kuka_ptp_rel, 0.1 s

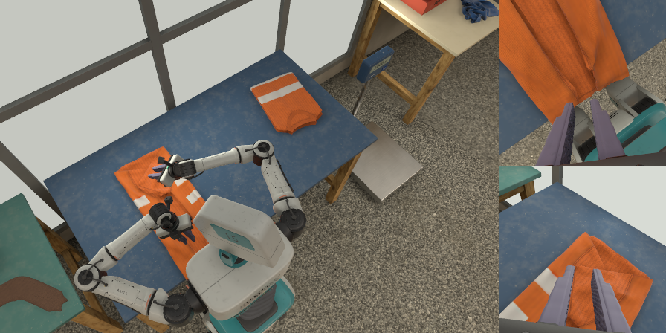R joints 89 23 -87 94 -125 61 49, 621 23 217, 64 34 -69, 51 -86 4, 25. L joints 90 37 -79 124 -72 88 64, 293 65 190, -19 -20 -96, -38 -89 26, 23. Torso joints 360. Base. Camera -229 217 1684, 37 -32 -87, -62 -79 3

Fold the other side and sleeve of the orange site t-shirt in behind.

R: PTP_REL {A1 -0.04, A2 1.63, A3 0.03, A4 1.84, A5 0.89, A6 0.07, A7 -1.22}
L: PTP_REL {A1 -0.15, A2 0.66, A3 0.19, A4 0.24, A5 -0.60, A6 0.50, A7 -2.95}
L: GRIP(26.3)
